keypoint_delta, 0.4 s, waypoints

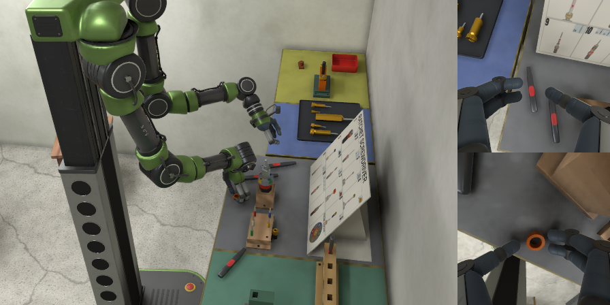R 5 1369 1456, 6 99 -9, 54 -11 -84, 39, tips 0 -28 129, 12 28 131, -12 28 131. L 168 1239 1635, 58 82 -2, -4 0 -100, 32, tips 0 25 130, 12 -24 131, -12 -24 131. Base. Camera 2223, -1 62 78, 100 2 0

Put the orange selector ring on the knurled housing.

R500503499504499494497500505t500504501i500496499m500496500 L500500500500501495501501504t500499500i500500500m500500500 B500500500
